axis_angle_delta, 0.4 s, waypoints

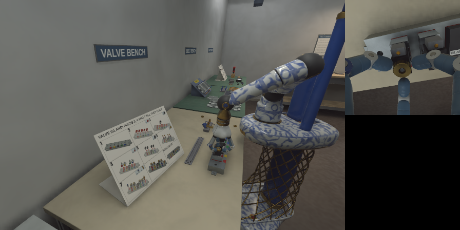R 435 187 89, 0 0 -100, -96 -29 0, 31, tips 0 -24 132, 22 10 133, -18 13 132. Base. Camera 758 841 565, -12 -92 -38, -99 12 1

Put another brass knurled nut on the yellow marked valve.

position: 0.0 0.0 0.7; gripper: 3.1; thumb: 0.0 0.0 -0.1; index: -0.1 0.1 0.0; middle: -0.2 -0.2 0.0
base: 0.0 0.0 0.0
